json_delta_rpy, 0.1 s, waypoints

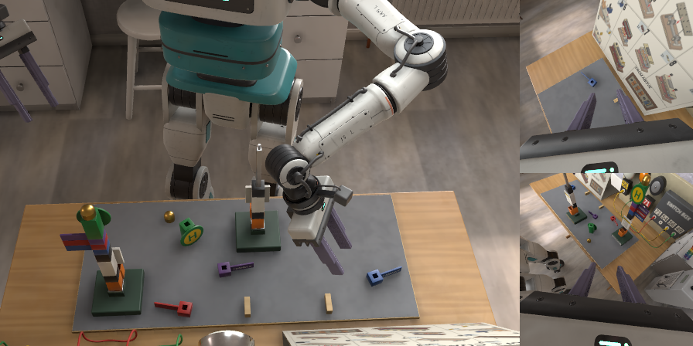R 407 -281 292, 29 50 -82, 86 -50 0, 50. L 517 370 155, 4 46 -89, 99 -11 -1, 50. Base. Camera 1122 341 1148, -61 -14 -78, -23 97 1

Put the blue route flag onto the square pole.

{"right": {"position": {"x": 0.6, "y": 0.7, "z": -1.1}}, "left": {"position": {"x": -11.1, "y": 39.1, "z": -29.7}, "rotation": {"roll": 5.1, "pitch": -0.9, "yaw": 14.3}}, "base": {"forward": 0.1, "left": 0.0, "turn_left": 0.0}}
